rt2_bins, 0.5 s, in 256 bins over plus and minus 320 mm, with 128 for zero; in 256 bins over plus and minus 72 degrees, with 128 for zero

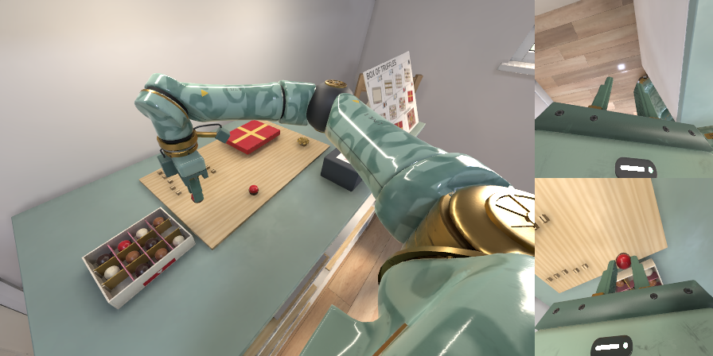R 543 -191 894, 0 0 -100, -98 18 0, 25. L 550 310 889, 0 0 -100, -45 -89 0, 38. Base. Head -46 42. Camera 188 -61 1239, 51 -54 -67, -72 -69 0

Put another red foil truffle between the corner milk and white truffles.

0 131 159 120 128 128 151 204 128 128 128 128 128 128 167 128 128 128 128 128
